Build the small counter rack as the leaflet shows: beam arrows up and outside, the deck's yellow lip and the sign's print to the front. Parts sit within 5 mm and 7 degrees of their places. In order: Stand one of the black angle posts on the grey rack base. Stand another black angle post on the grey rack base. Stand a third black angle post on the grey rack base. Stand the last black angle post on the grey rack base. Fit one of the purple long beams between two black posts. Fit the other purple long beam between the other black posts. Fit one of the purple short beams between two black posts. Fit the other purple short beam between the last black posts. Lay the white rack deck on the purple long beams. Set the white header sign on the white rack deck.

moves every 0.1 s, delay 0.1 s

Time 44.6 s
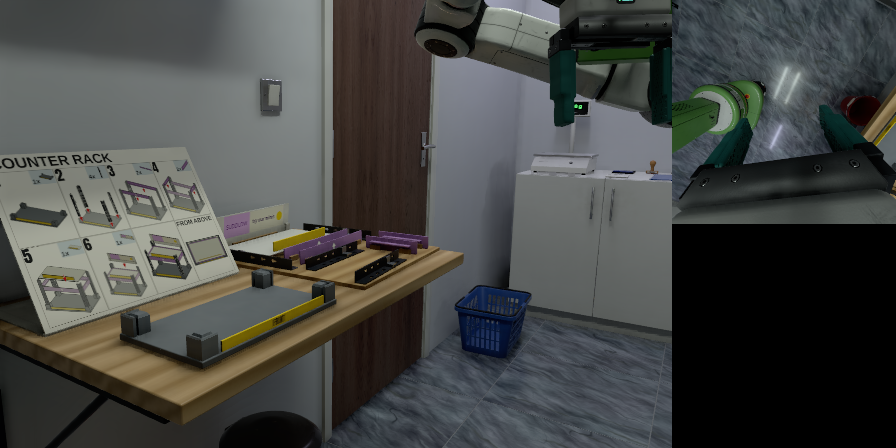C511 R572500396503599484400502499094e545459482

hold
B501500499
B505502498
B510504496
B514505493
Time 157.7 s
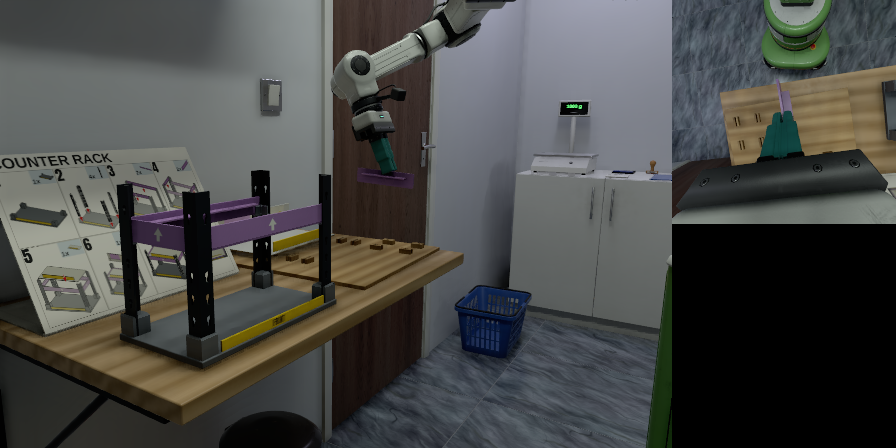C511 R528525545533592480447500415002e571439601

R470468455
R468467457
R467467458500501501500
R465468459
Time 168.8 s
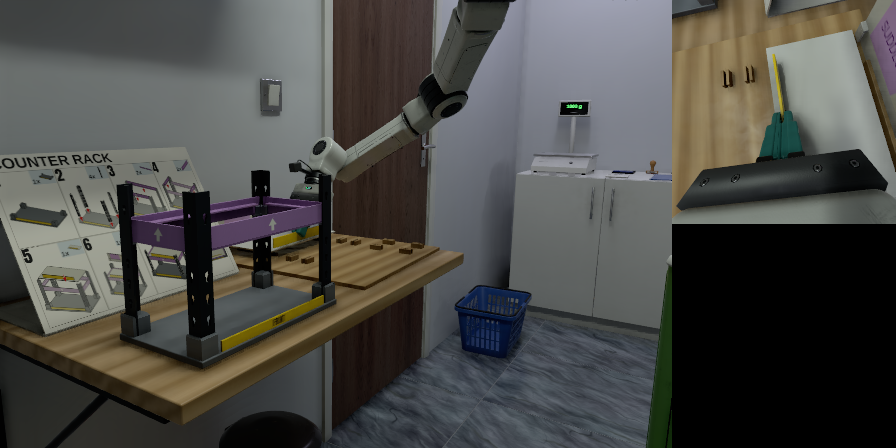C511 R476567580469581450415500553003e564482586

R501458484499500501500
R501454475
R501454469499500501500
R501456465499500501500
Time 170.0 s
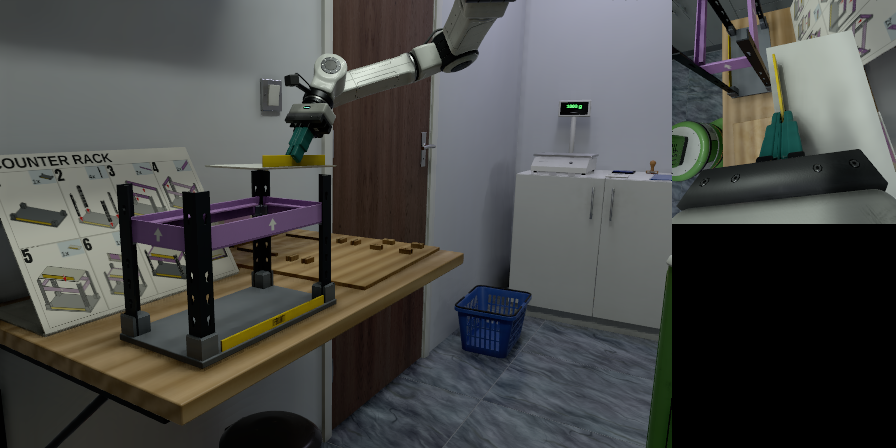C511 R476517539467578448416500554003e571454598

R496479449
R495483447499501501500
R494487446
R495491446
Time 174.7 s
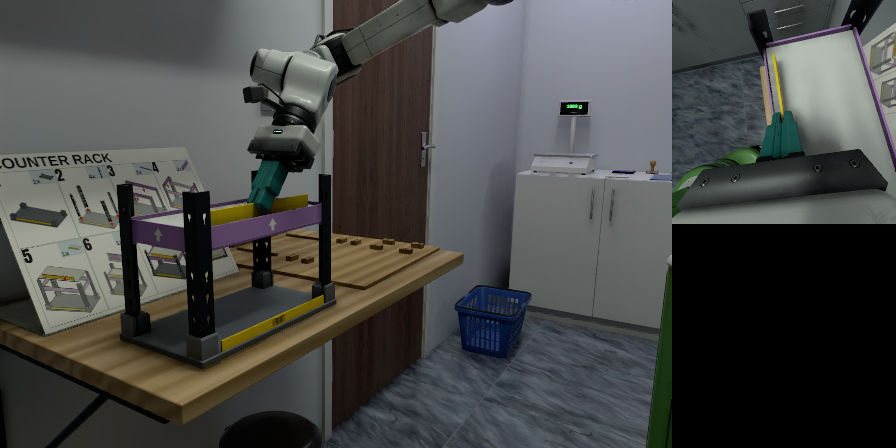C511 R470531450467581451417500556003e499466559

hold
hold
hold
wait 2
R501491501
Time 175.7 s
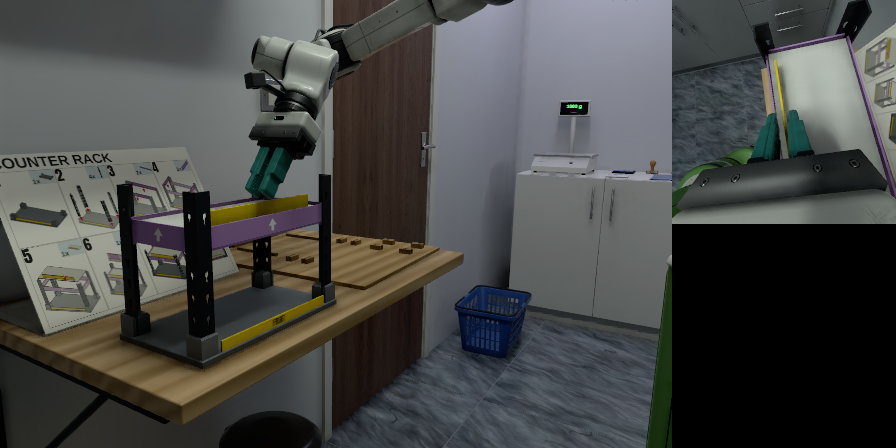C511 R471523451467581451417500556016e499461562

R497479539e519472535
R496485551500500501500e530471541
R494489558500501502500e539471544
R493494562e543470541
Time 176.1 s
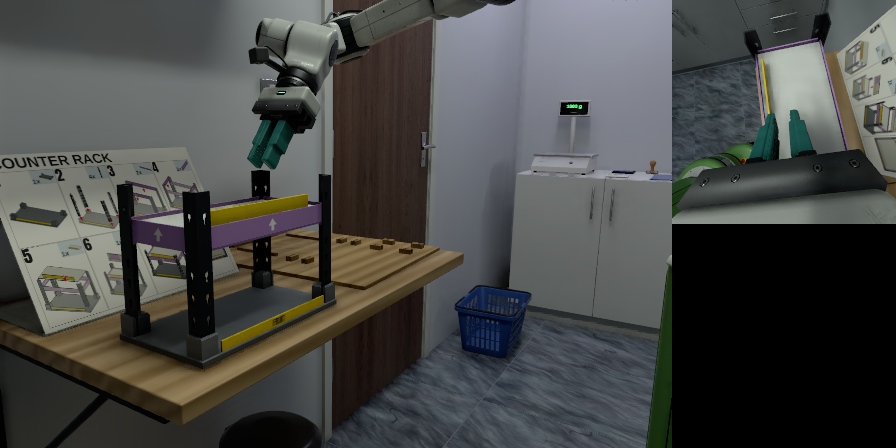C511 R470515466466580451417499556023e506452574

R493498562500500501500
R491502561501500501500
R490505561
R488509561502501501500
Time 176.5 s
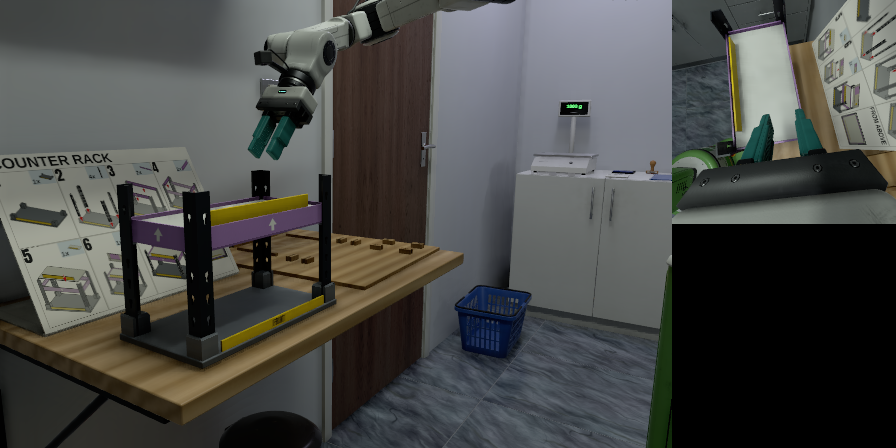C511 R466514496463580452418496557032e528437592

R487512561503501501500
R488514560503500500500
R488515560503499500500
R488516560503499500500
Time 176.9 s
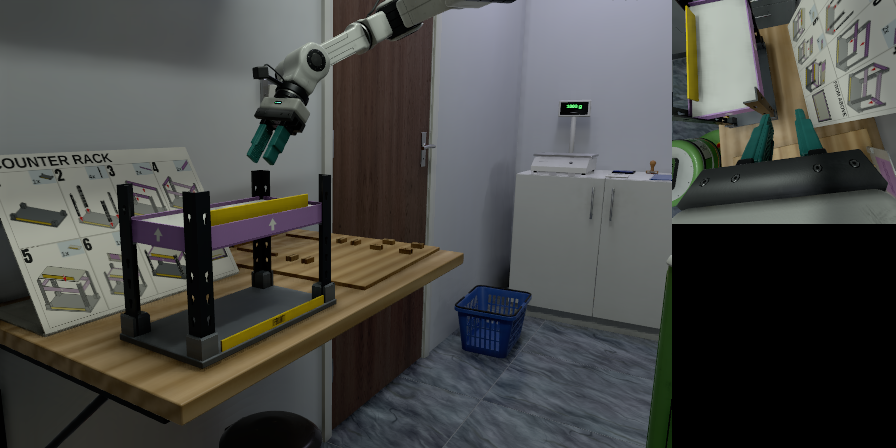C511 R461520522463582456418494558032e543440597

R488516559503500500500
R489515560503500500500
R489514560503500499500
R489514561503500499500
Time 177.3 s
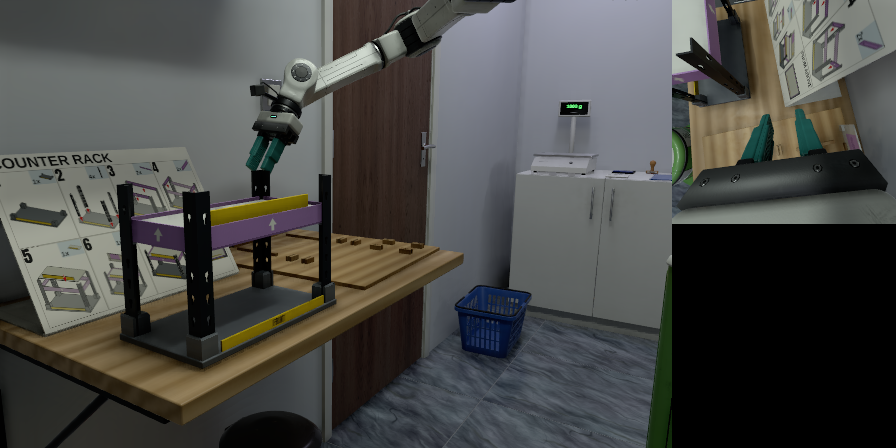C511 R457526545463583458418492557032e550447598

R490514560503500500500
R491514560503500500500
R491515560504500500500
R490518559504500500500
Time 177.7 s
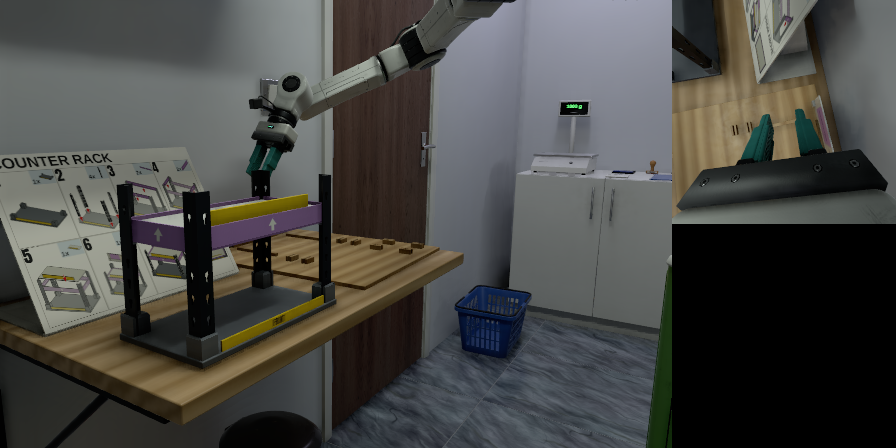C511 R452533574464585462418491556032e551456596

R491521556504500499500
R493524547505500499500
R494524535505499499500
R497520520504499499500
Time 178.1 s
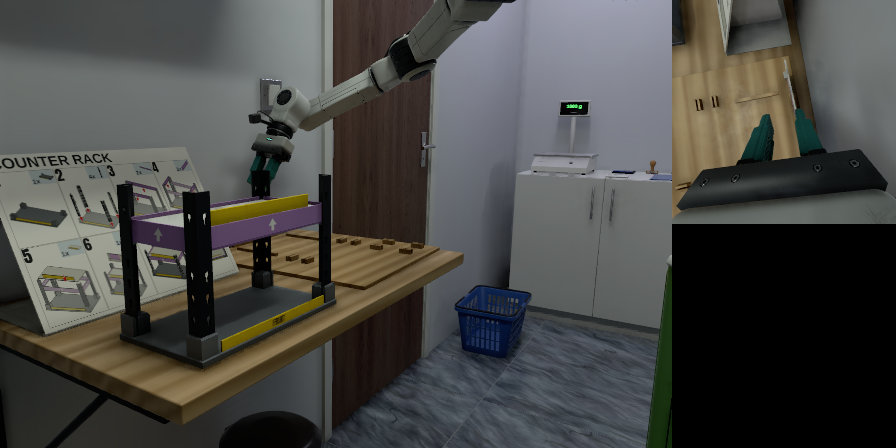C511 R449542596465588466417489555032e542463592

R498514508503500499500
R499507502
R499502500
hold
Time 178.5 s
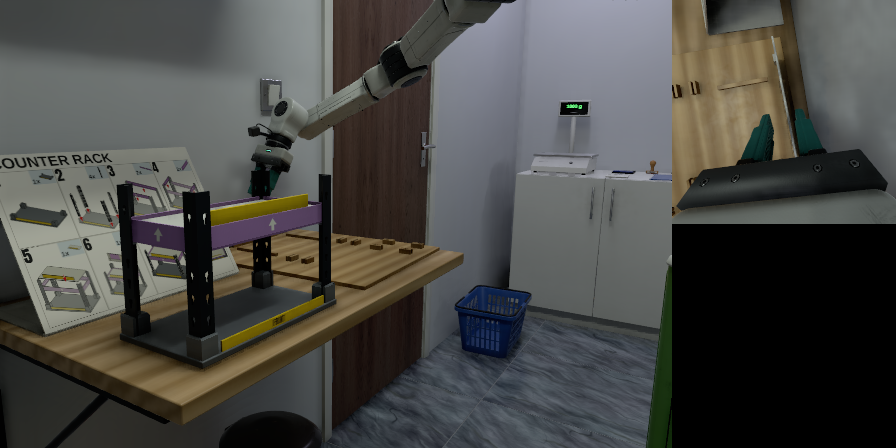C511 R448547600467589469417488554032e540465590

hold
hold
R496505499499499499500
R492512497498498497500
R491516496498498496500
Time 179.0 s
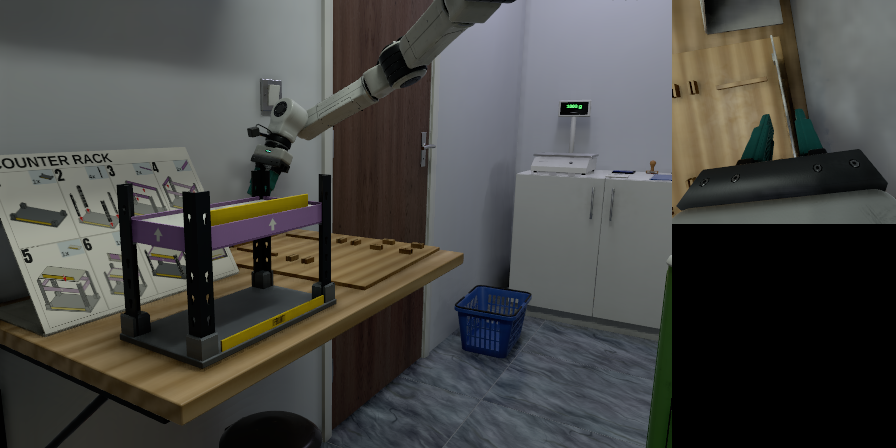C511 R447549600468589468416489554032e535466588

R493516498499499497500
R496516500
R498517500500499499500
R499516500
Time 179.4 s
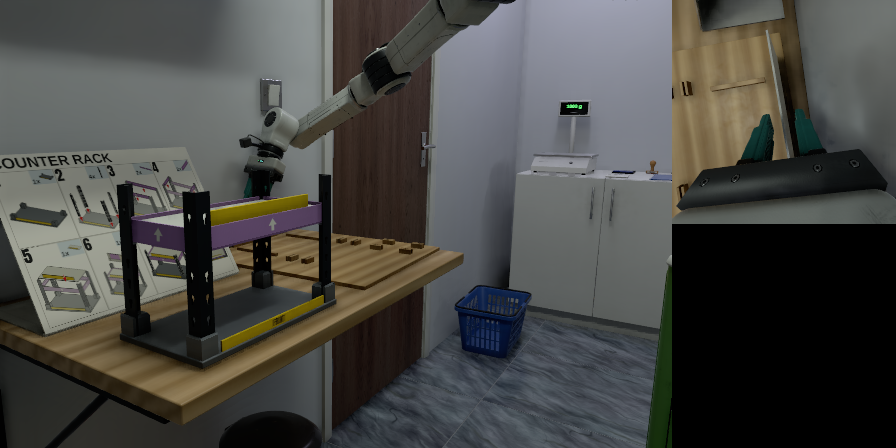C511 R445556599472590466415493553032e527471581

R499515500
R499514501
R499511500
R500506500
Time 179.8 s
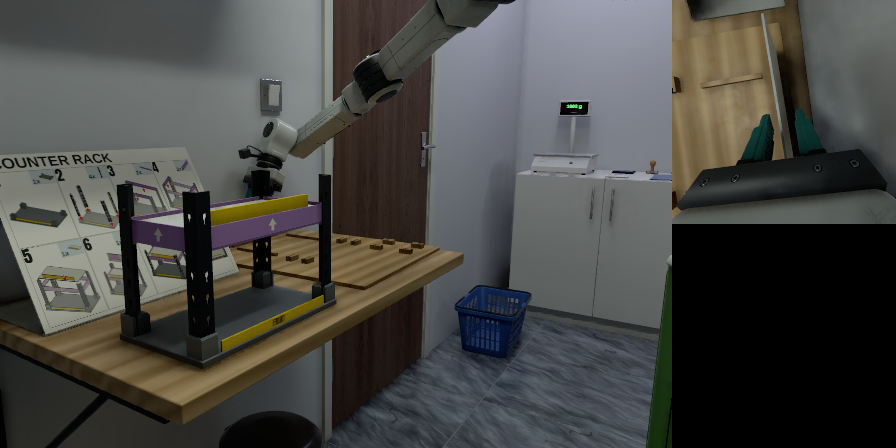C511 R444562599472590465415494552032e523475576

hold
R500500500
R500500499500500500468
hold
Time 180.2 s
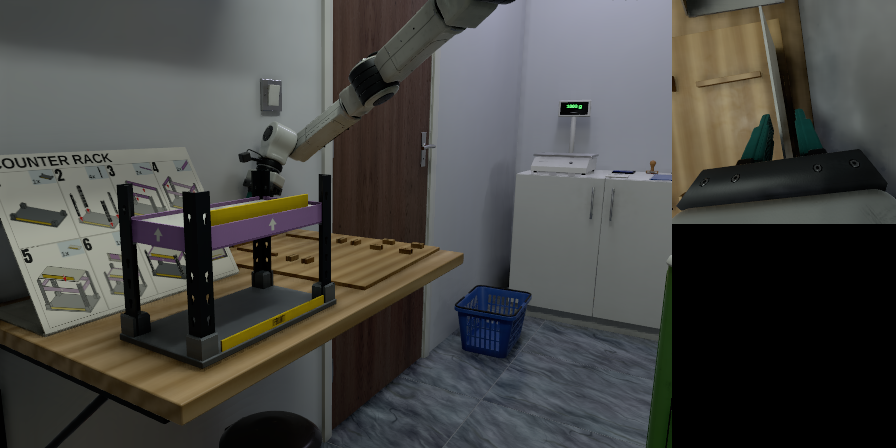C511 R444563599472590466415494552032e521476575

R500500500
hold
hold
hold
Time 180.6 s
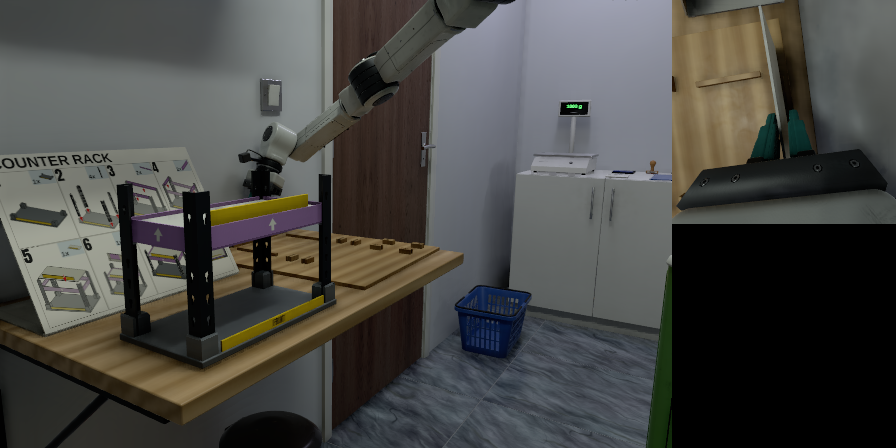C511 R444563599472590466415494552012e521476574

hold
hold
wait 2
R501492500
R501483499
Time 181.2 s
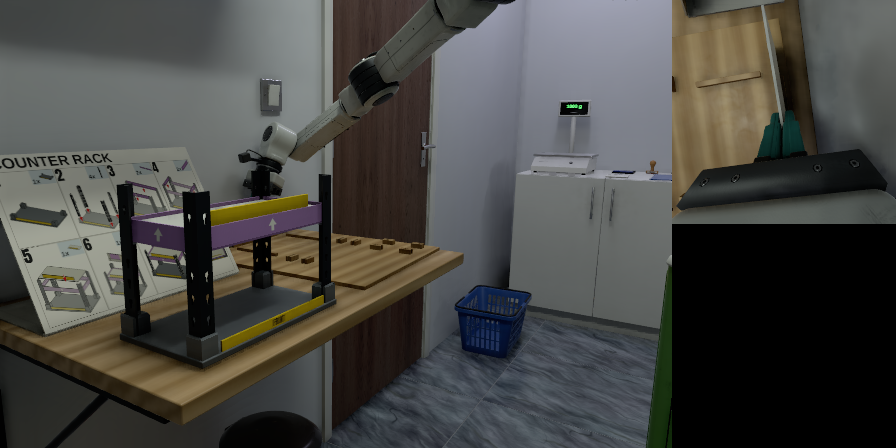C511 R444562599472590466415494552006e522475576

R503475498
R504471494
R508466484499501500500
R512463472498501500500e539482525
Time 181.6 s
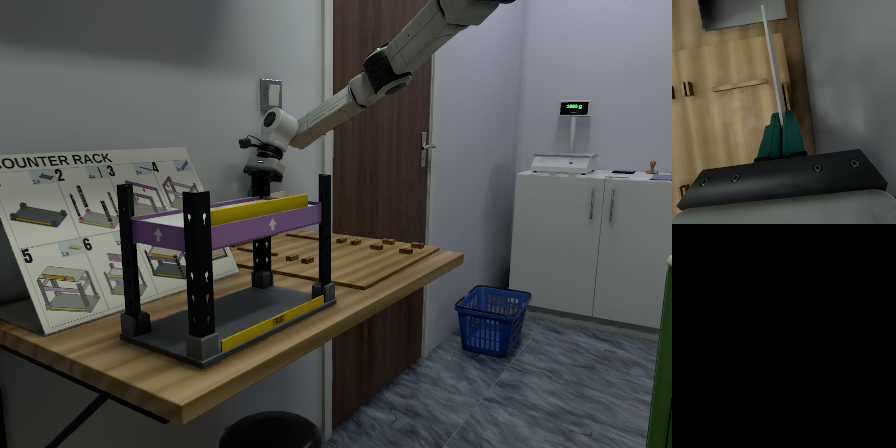C511 R446551596472590466415494553006e533467587

R516463462498500501500e541483522
R518466455497500501500e535479519
R519469451497500500500e528481514
R518473448497500500500e522484510
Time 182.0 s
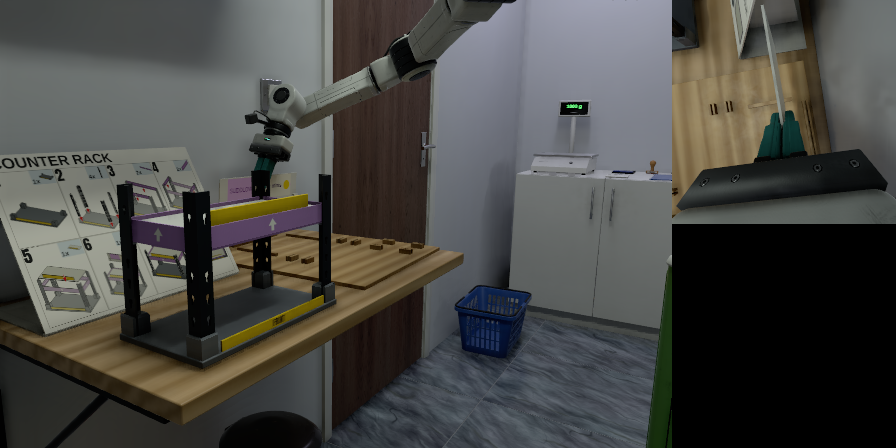C511 R452538580471589464416494553006e546460593

R516474447497500501500e514483508
R514476445497500500500
R509476445
R504477444498501500500
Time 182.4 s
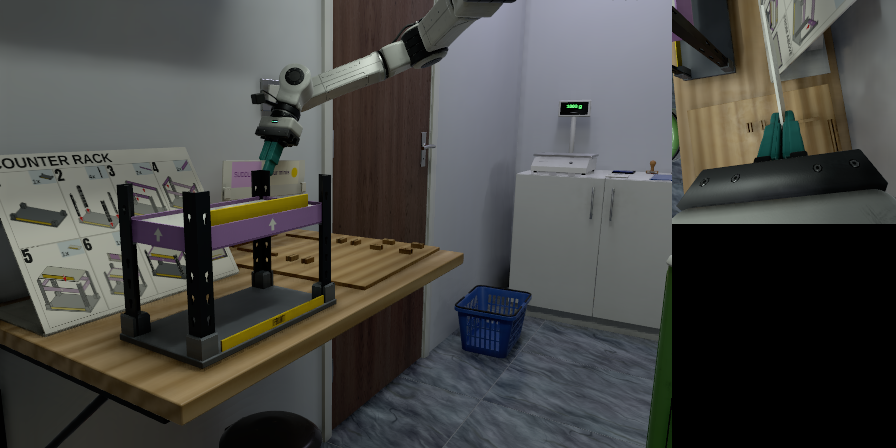C511 R459527558470587462416495554006e553452597

R498477444499501499500
R493478444
R488478445500500499500
R486478446
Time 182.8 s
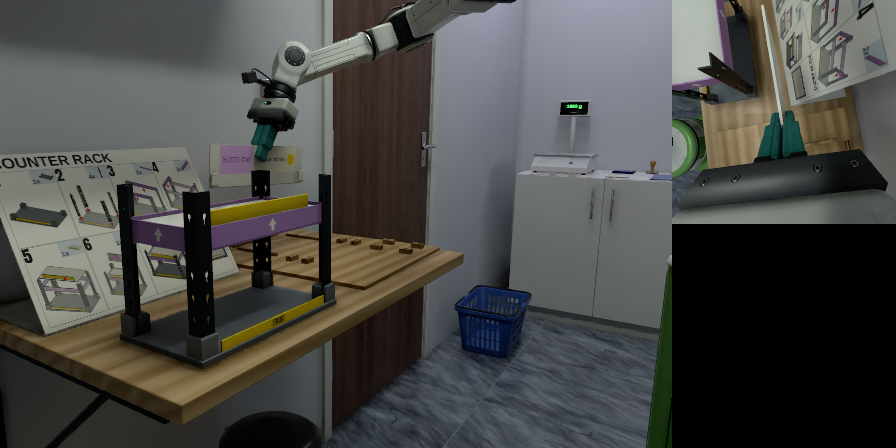C511 R456517531471588461417497555006e540441596

R485478446500500499500
R486479445
R486479445500500499500
R486479446
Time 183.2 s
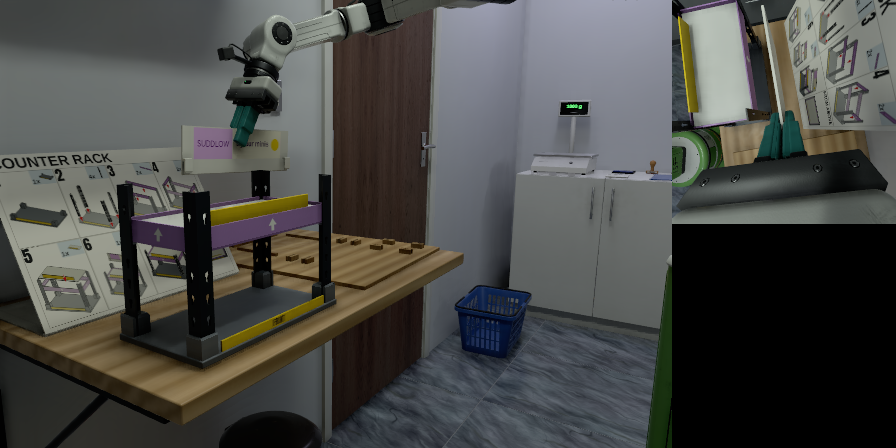C511 R450508508472588461417498555006e521433588

R486481446501500499500
R487483445
R487487444
R488491446501500499500
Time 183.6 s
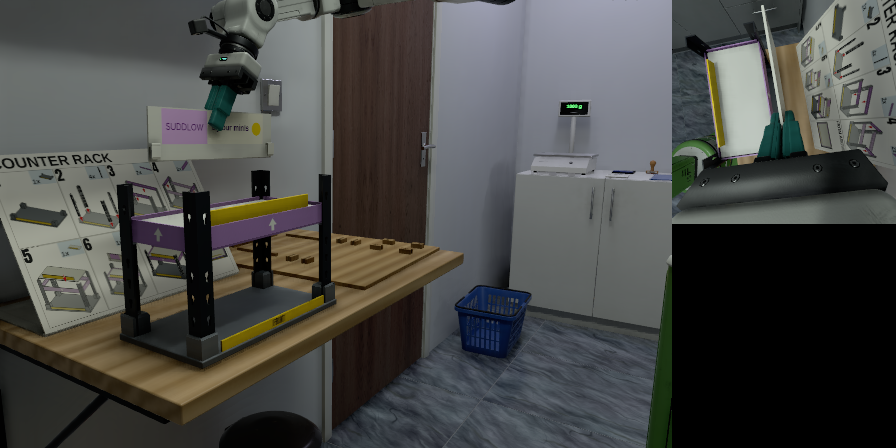C511 R444501487473589462417498555006e507428577

R490500456
R493509468501500499500
R496512483
R498510493
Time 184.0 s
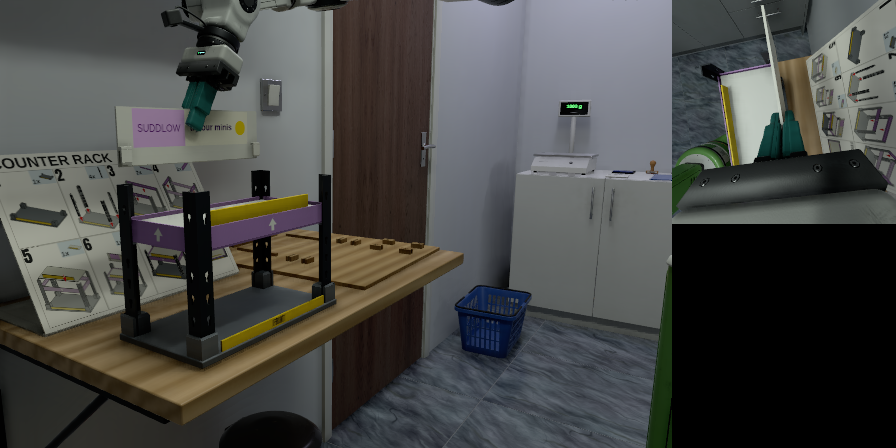C511 R440503470475590464417499555006e493427562

R500506499500500500500
hold
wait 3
R500500500
R500503500
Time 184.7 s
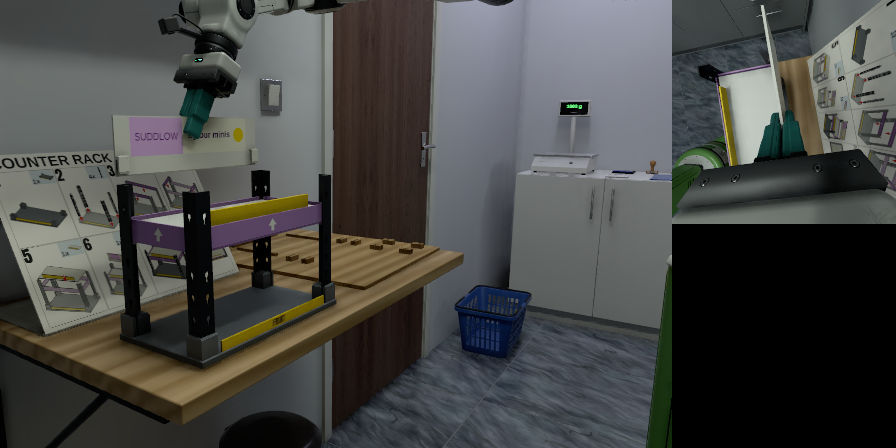C511 R440505469475590464417499555006e492429561

R501504500500500499500
R501504500
R500504500
R500504500
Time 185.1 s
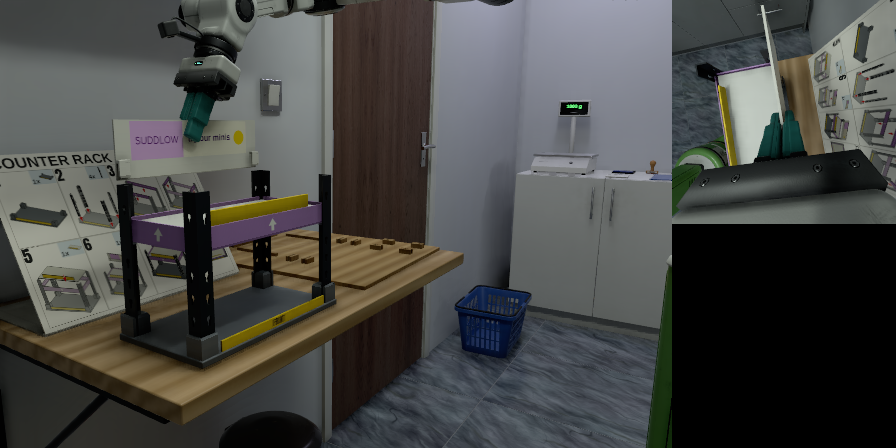C511 R440507469476590464417500555006e492430560

R501503500
R502502499
R503501499
R503500498
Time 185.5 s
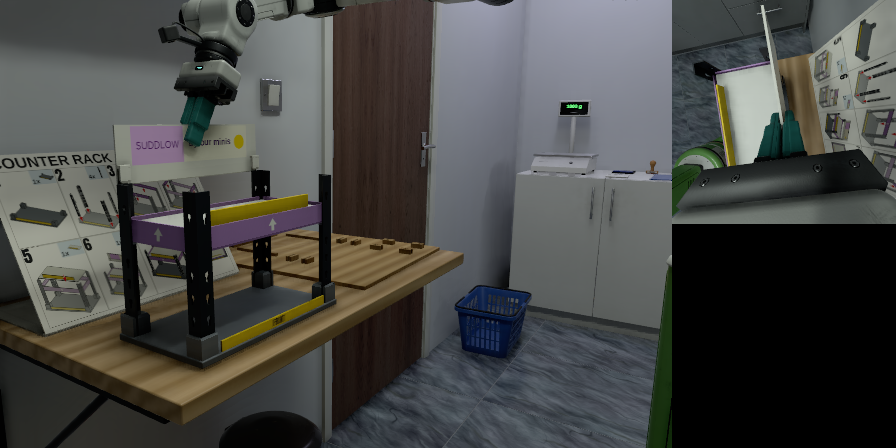C511 R440508469476590464417500555006e491431560

R502499499
hold
R501501500
R501503500
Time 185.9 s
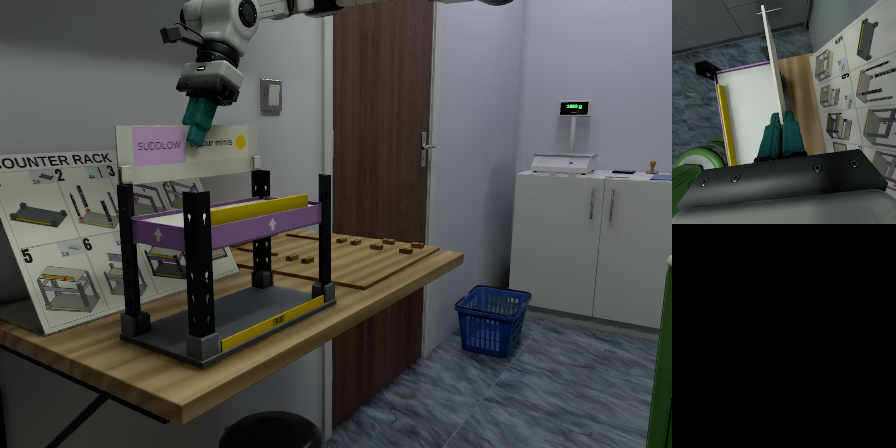C511 R441508469476590464417500555006e491430560

R500505500
R500505500
R500505500
R500505500
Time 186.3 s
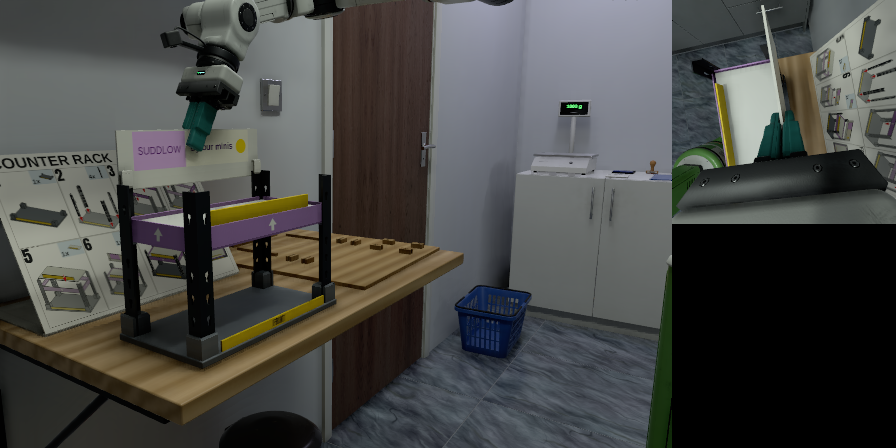C511 R441511469476590464417500555006e491432560

R500505500
R500505500
R500505500
R500505500
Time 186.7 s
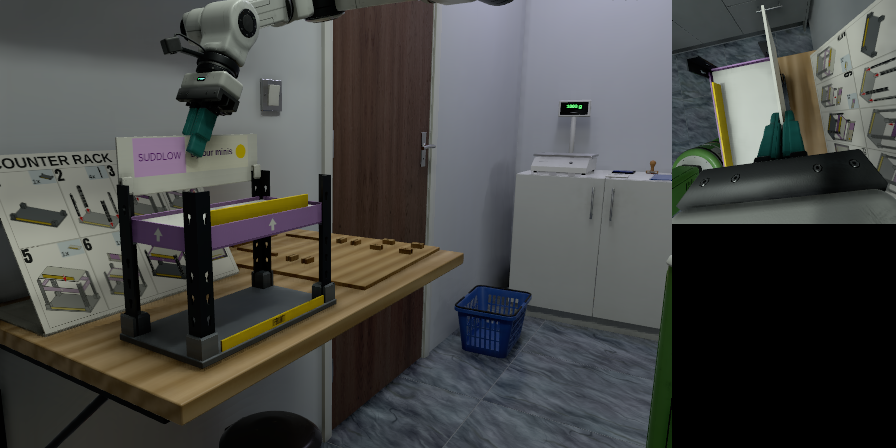C511 R441513469476590464417500555006e491434560

R499504500
R500503501
hold
hold
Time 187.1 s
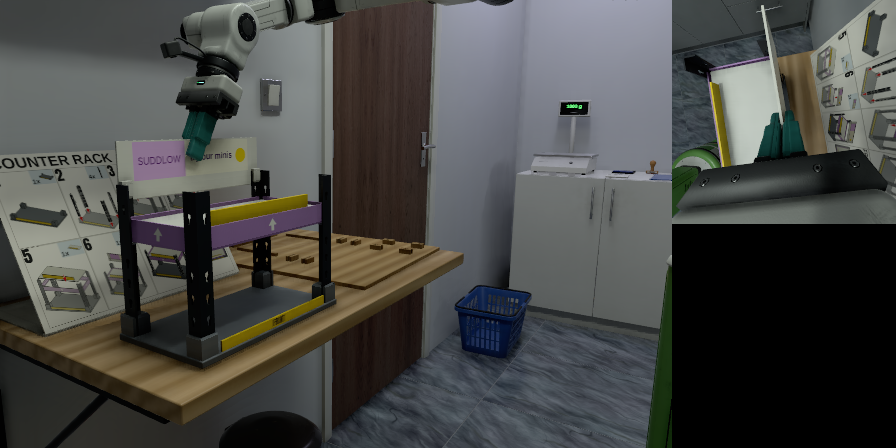C511 R441514469476590463417500555006e491434560

R500500500
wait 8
R500500500500500500514
hold
hold
hold
hold
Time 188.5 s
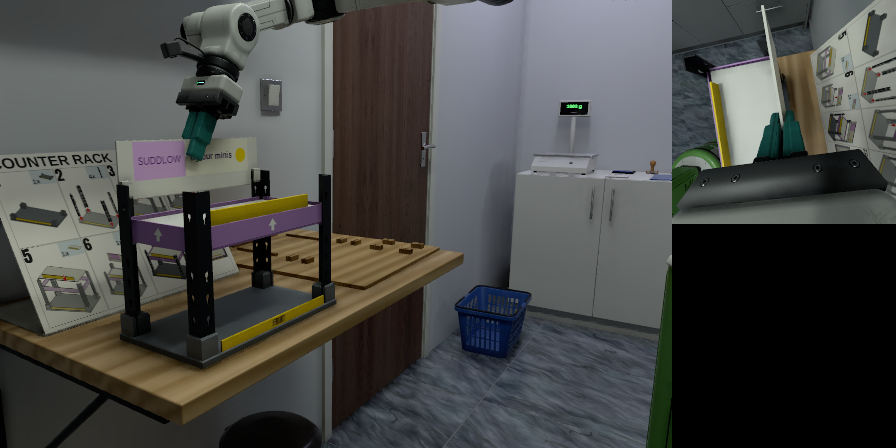C511 R441514469476590463417500555012e491434560

hold
hold
hold
R501493500
R501485501
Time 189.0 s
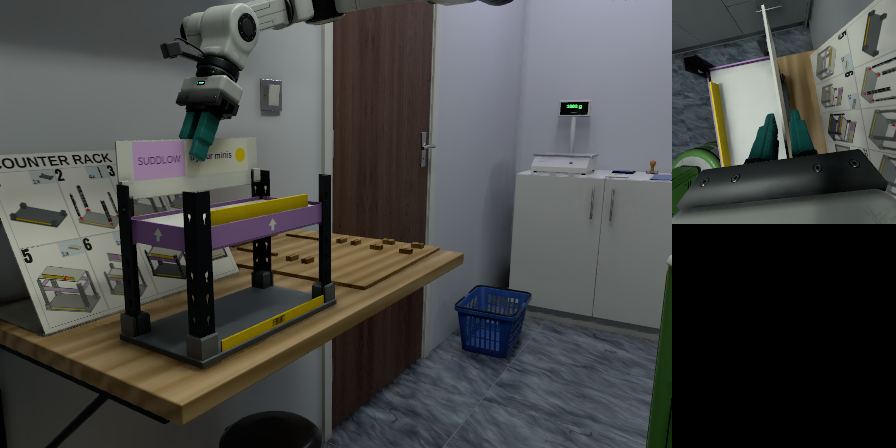C511 R441513469476590463417500555020e491434560

R502477502
R505472501500500500540
R510468500
R517465499
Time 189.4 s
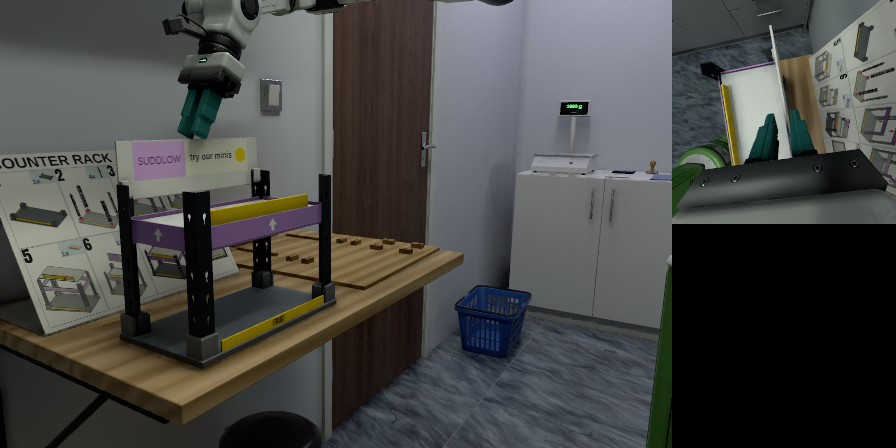C511 R442503470475590464417500555020e492429561

R523463498
R526464497
R525467497
R522471498
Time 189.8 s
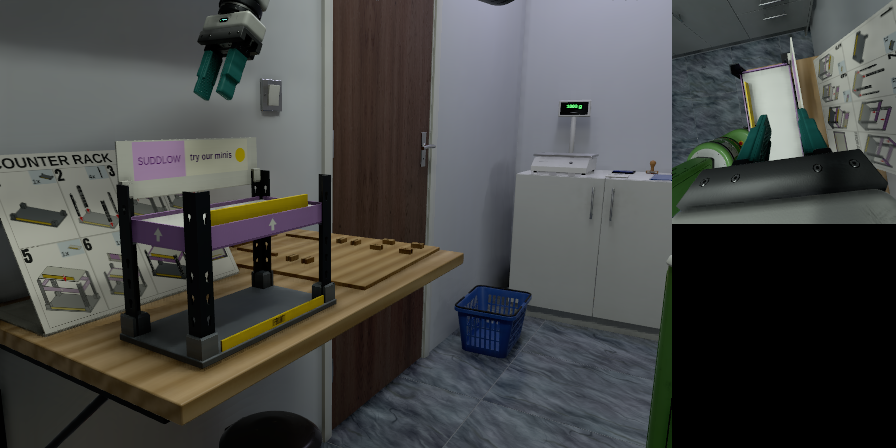C511 R453486468475590464417499555048e497415565

R516479498
R510488498
R504495499
hold
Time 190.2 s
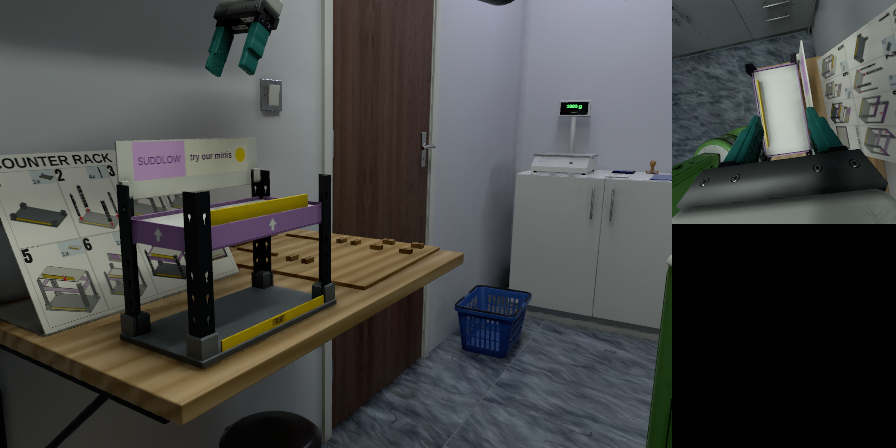C511 R458480468475590464417500555060e499410566

hold
hold
hold
hold
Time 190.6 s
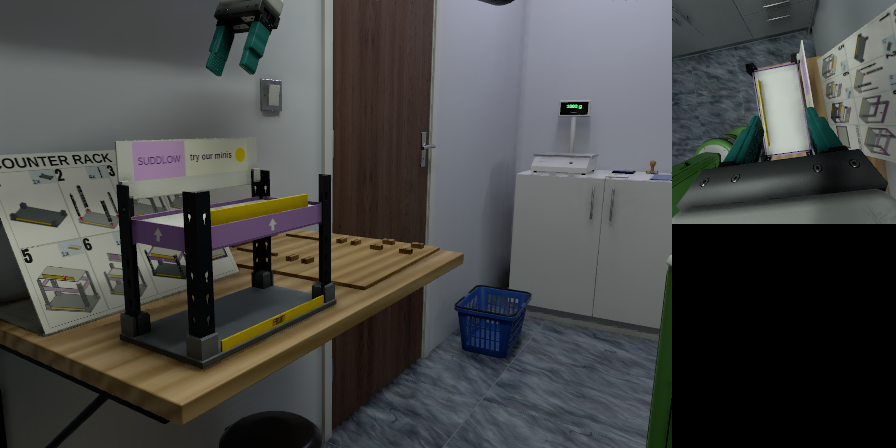C511 R458480468476590464417500555060e499410566

hold
hold
hold
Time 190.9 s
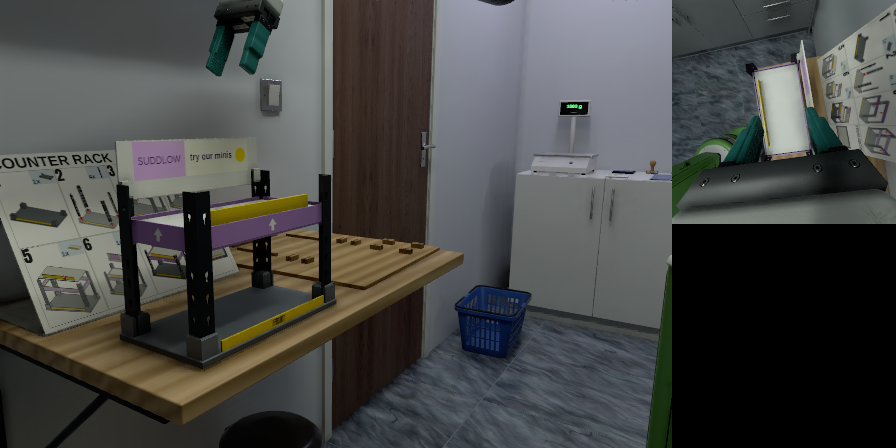C511 R458480468476590464417500555060e499410566

hold
R501499500
hold
hold
hold
R500500500
done
